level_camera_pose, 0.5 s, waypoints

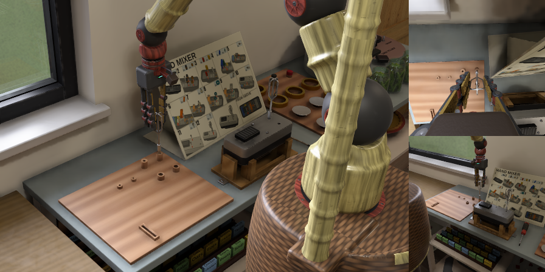R -101 881 1428, 4 100 3, 70 -5 71, 35. Base. Camera 1038, 2 55 84, 100 -5 0
R475720607504600503570495571035 B500500500

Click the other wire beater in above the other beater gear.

R502679611503600502570497571026
